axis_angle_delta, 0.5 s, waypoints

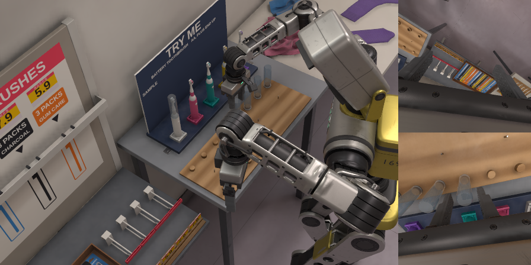R 437 -238 107, 0 0 -100, 37 93 0, 44. L 292 341 476, 0 0 -100, 0 100 0, 110. Base. Camera 114 1000 1514, 23 -59 -77, -96 -27 -8

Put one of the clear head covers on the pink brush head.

right position: 0.0 0.0 -5.5; rotation: -0.95 -0.09 -0.31 0.1
left position: 0.0 0.0 0.0
base: 0.0 0.0 0.0
